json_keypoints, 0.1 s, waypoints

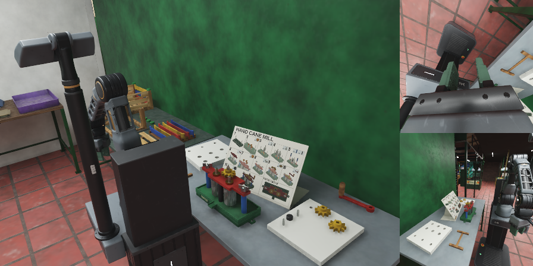R 392 46 242, 0 -1 -100, 65 -76 0, 38. Base. Camera -1033 292 918, 80 -45 -40, -51 -86 -7
{"arm": {"points": [392.0, 46.4, 361.7, 372.7, 67.8, 241.7, 410.8, 23.7, 241.8]}, "base": [0.0, 0.0, 0.000]}

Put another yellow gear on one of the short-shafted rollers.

{"arm": {"points": [391.9, 46.3, 361.7, 372.7, 67.8, 241.7, 410.8, 23.7, 241.8]}, "base": [-16.4, 0.3, -0.044]}
